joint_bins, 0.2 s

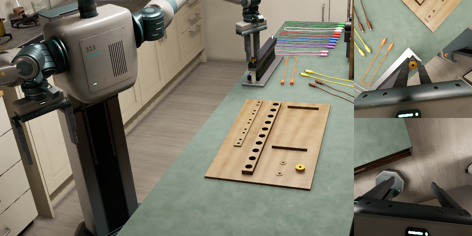R joints 125 70 -107 121 108 -97 51, 456 -392 268, 0 0 -100, 0 -100 0, 128. L joints 81 124 -85 122 -87 86 168, 197 657 133, 0 0 -100, -17 -99 0, 29. Torso joints 705. Base. Camera 1668 -799 960, -73 50 -47, 61 78 -11

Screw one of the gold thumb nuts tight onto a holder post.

128 128 128 128 128 128 128 255 128 128 127 128 127 127 89 1 128 128 128 128
